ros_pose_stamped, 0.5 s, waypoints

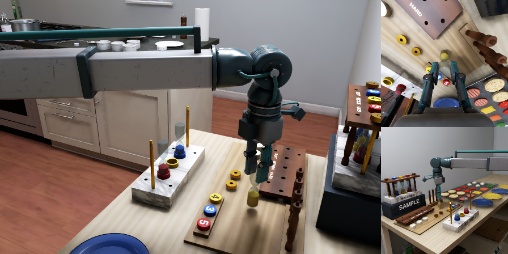R 831 358 113, 0 0 -100, 81 -59 0, 25. Base. Camera 936 -220 488, -37 82 -43, 91 42 1
pose: {position: {x: 0.8310, y: 0.3583, z: 0.1130}, orientation: {x: -0.891, y: -0.453, z: -0.002, w: 0.000}}
gripper: {position: 0.0246}
base: {forward: 0.0000, left: 0.0000, turn_left: 0.000}

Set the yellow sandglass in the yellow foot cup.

pose: {position: {x: 0.7368, y: 0.3786, z: 0.1662}, orientation: {x: -0.891, y: -0.453, z: -0.003, w: 0.000}}
gripper: {position: 0.0207}
